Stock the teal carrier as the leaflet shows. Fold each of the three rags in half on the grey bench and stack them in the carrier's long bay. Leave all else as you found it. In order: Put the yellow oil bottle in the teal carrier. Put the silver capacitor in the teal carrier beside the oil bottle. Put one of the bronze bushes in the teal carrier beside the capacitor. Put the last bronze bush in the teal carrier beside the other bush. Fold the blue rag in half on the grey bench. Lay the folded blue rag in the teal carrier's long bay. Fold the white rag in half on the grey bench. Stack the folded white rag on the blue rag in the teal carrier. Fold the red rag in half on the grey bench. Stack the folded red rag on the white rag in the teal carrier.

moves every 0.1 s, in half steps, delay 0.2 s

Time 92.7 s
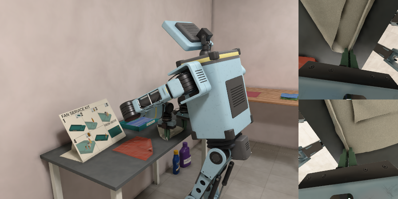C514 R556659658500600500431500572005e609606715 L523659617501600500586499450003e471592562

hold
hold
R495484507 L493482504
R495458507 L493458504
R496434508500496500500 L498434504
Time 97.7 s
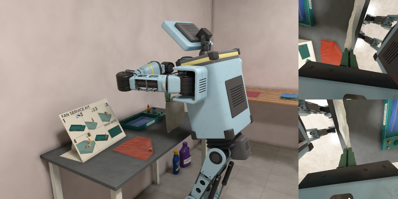C514 R556596665500600501418499557002e598555729 L526596622499600499583500444003e466553577

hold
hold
R483518511 L483518511500502500500
R463536525 L463536525
R447554536 L445554534
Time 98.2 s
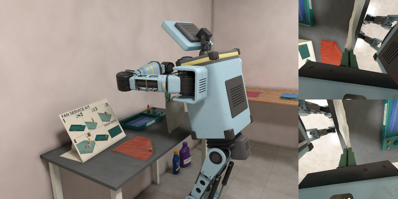C514 R554599667500600500417500556002e598556729 L524599623499600500583500444003e465554576

R435560543 L436562542502500499500
R432566546500498500500 L432566546
R430564547 L430564547
R430564550 L428564548
R428562551 L427562550
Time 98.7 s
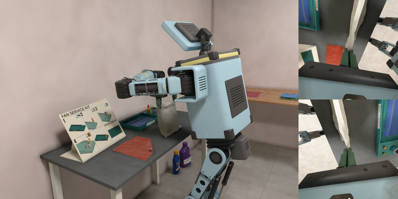C514 R538614677500600500417501556002e596565728 L508613634501600500583499444003e464565571

R427562550e473520486 L427562550
R427560550 L428562548
R430556547 L434558546
R439550542 L441550541e509512524
R454540532 L454538532
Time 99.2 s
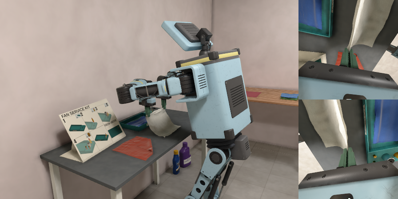C514 R518630690500600500417500556002e589572723 L489630647501600500583499444003e466572574

R469526523 L468526524
R483512511 L485514513
hold
R500500500
hold
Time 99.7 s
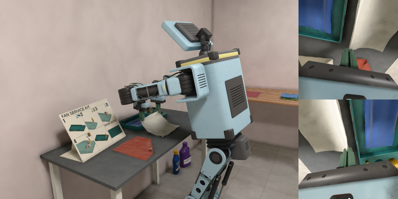C514 R511636696500600500417500556002e584575720 L481636652500600501583500444003e468574577

hold
hold
R523502487 L523502487498502501500
R548504471 L550504472
R568510460500500497500 L571510460
R576516453e540508517 L578516454
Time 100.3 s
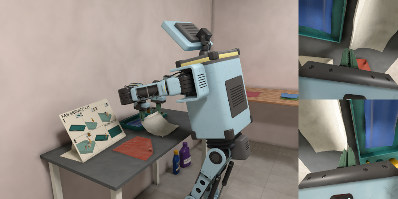C514 R514637694499600500417500556002e588575722 L485637650500600500582500443003e467575576

R576526451499500498500e538512515 L577524452
R568530454 L571530454
R562534459 L564536458
R555536463 L556536461e506522495
R543540470 L543540470
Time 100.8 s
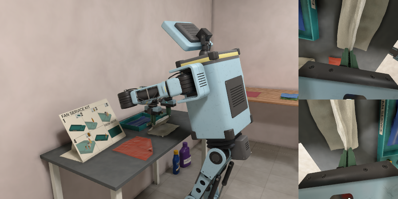C514 R534643682500600500417500556002e597580725 L505643638499600500582500443003e468581572

R531540477 L532540479
R521538485 L523538484
R515532490500500500512 L517532489500500500511
R514520491 L514520491
R512506493500500500520 L512506493500500500525
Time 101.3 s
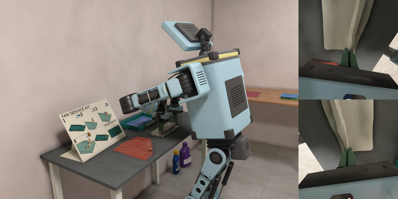C514 R543653675501600500418501557002e601586724 L514653631500600500582500443003e470587571

R512500493 L509500492
R511500491500500500514 L511500491500500500515
R511500491 L511500491
R509500492 L511500494
L507500496
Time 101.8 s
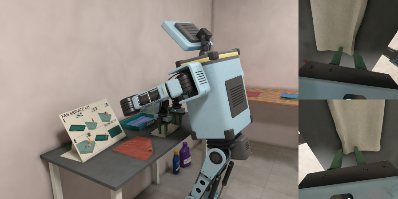C514 R547655673501600500418500557042e602587724 L518655629499600500582500443042e470589571

R502500499
hold
hold
R497474503 L497476503
R488452507 L488454507
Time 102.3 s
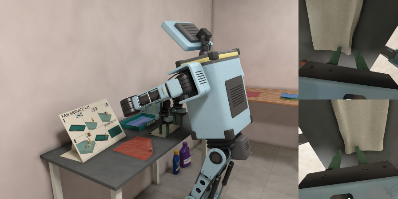C514 R547655672501600500418501557042e603587724 L519655628500600499582500443042e471589571

R461456525 L462456529
R435474541e472472500 L438474548499498498500
R423488548 L428488557
R427496547 L431496552
R445500534500498503500 L449502539
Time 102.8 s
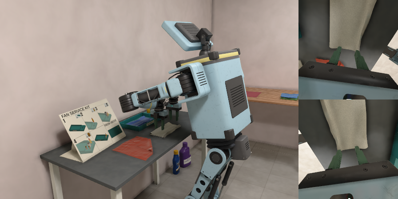C514 R533646681501600500418501557042e597581725 L505646639500600499583499444042e469582572

R462498523 L466500528e499488511
R482500512 L483500514
hold
hold
hold
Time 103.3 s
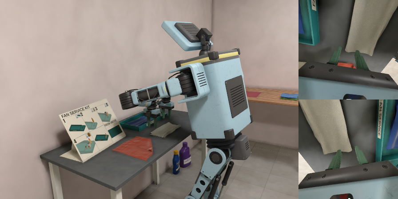C514 R526646685500600500417500556042e593580723 L499646644500600500583500444042e469580575

hold
R500504500499500498500 L500502500
R501518502498498494500 L502520499496498493500
R503532500495496491500 L503538497493496488500
R504540499495494491500 L503546497494498489500
R503540500496496493500 L500542500
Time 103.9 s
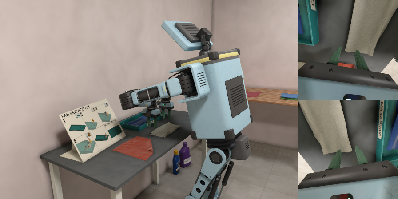C514 R527650685503600498416504555042e592582722 L499651643505600497583494445042e469583575

R501538502496498495500 L500528497
R500532500 L500514500
R500520500 L500508500
R502512499 L502506499
R500508500 L502506499
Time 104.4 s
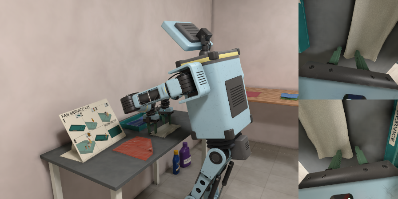C514 R527658685507600495415509553042e591586720 L499657644507600496583492445042e471586575

R503508500502500499490 L500508500500498500489
R506508498 L503504497
R511506494499500498482 L509502495500500500487
R515504490 L511500494
R517504489499500498490 L512500493500500500490
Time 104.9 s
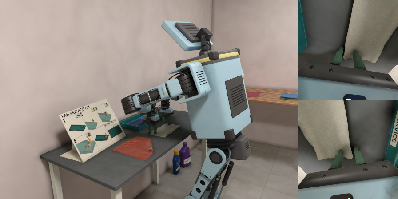C514 R527659685506600496415507553021e592586720 L500659643507600496584493446021e471587575

R515504490 L511502491
R515504493500500497494 L511502491500500500494
R515504493500500497494 L511504491499500498494
R515504493 L514510489
L511506491
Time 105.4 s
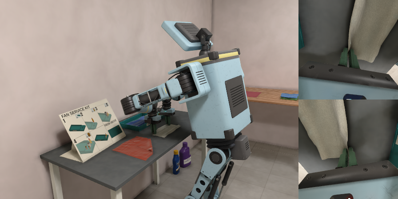C514 R530659684507600496415508553004e593587721 L502658642506600497584493446005e471587574

R507506496
L505506493499500498490
L503506495
hold
L501508494498500501500
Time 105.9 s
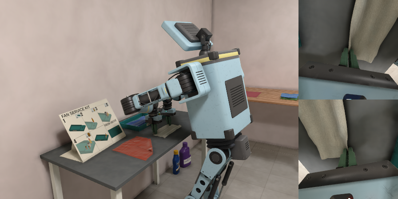C514 R531659683507600496415508553004e594587721 L503658641507600497584493446004e471587574

hold
hold
R506482498 L498488494
R504460499 L497464497
R495440507501500502495 L493446504
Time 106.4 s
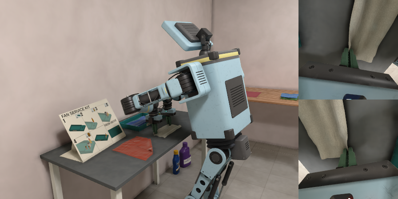C514 R531659683507600496415508553004e594587721 L504657641507600497584492446003e471587574

R490434510 L490436510
R484424521501502502500 L482426522500502503500
R474416532501504504500 L473418533501502504500
R469410538502504506500 L465414539502502506500
R468412539504504505500e491448508 L463414540502502506500e495446525
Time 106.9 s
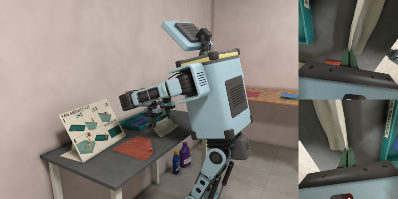C514 R528638687505600497416506554002e594577724 L500638645505600497583494445002e468578576

R468416537 L466420538e498448525
R471424531503502503500 L471428534503500503500
R479442525503502503500 L476446525501500504500
R487462519503502503500 L484462518501502504500
R492482509 L492482509
